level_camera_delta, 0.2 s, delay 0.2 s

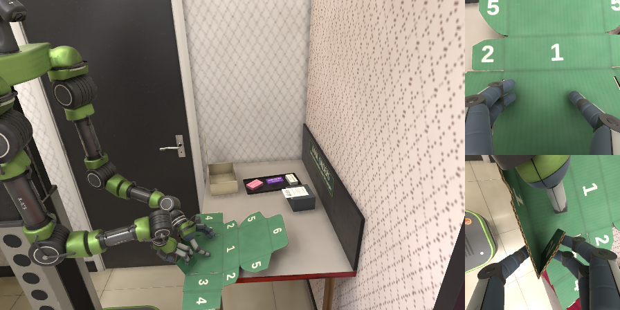R -251 883 881, 43 88 19, 90 -39 -21, 32, tips 0 -23 146, 12 34 146, -12 19 147. L -158 915 998, 72 70 1, -7 9 -99, 85, tips 0 51 145, 12 -50 147, -12 -50 147. Base. Camera 1797, -3 45 89, 100 6 0

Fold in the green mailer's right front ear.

R501500509498494501477t500517494i500488498m500487496 L500510501504499501504t500503501i500500500m500500500 B500500500
